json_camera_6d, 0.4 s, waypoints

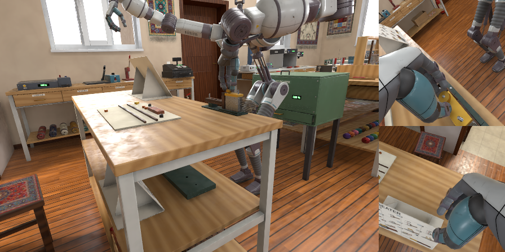R -474 -694 1472, 59 76 27, -71 64 -28, 30, tips 21 33 153, 30 83 154, 6 83 154. L 170 -168 895, 9 95 30, 23 27 -93, 30, tips 22 -33 153, 33 -83 155, 9 -83 155. Camera 1034, -4 -96 -29
{"right": {"position": [-0.474, -0.694, 1.472], "rotation": [0.390, 0.027, -0.920, -0.711, 0.644, -0.283], "gripper": 0.030, "thumb": [0.021, 0.033, 0.153], "index": [0.030, 0.083, 0.154], "middle": [0.006, 0.083, 0.154]}, "left": {"position": [0.170, -0.168, 0.895], "rotation": [0.968, -0.150, 0.199, 0.234, 0.273, -0.933], "gripper": 0.030, "thumb": [0.022, -0.033, 0.153], "index": [0.033, -0.083, 0.155], "middle": [0.009, -0.083, 0.155]}}

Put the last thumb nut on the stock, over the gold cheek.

{"right": {"position": [-0.473, -0.694, 1.472], "rotation": [0.391, 0.027, -0.920, -0.711, 0.644, -0.283], "gripper": 0.029, "thumb": [0.021, 0.033, 0.153], "index": [0.030, 0.083, 0.154], "middle": [0.006, 0.083, 0.154]}, "left": {"position": [0.141, -0.206, 0.898], "rotation": [0.938, -0.176, 0.298, 0.336, 0.259, -0.905], "gripper": 0.030, "thumb": [0.022, -0.033, 0.153], "index": [0.033, -0.083, 0.155], "middle": [0.009, -0.083, 0.155]}}
